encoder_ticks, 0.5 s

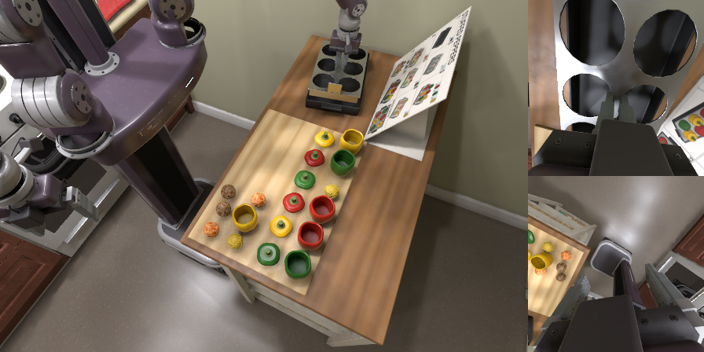R joints 61 -14 22 139 0 32 -13, 158 -359 317, 1 -1 -100, -74 -67 0, 94. L joints 42 70 5 67 1 39 58, 433 528 89, -1 -2 -100, 98 18 -1, 12. Torso joints 879. Base. Camera 628 -365 846, -27 42 -86, 89 45 -6
2741,1893,2298,3628,2053,2415,1896,94,2530,2844,2101,2815,2056,2492,2704,12,879,0,0,2048

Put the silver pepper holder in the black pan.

2741,1894,2299,3628,2051,2414,1899,94,2535,2871,2093,2782,2051,2497,2705,0,879,0,0,2048
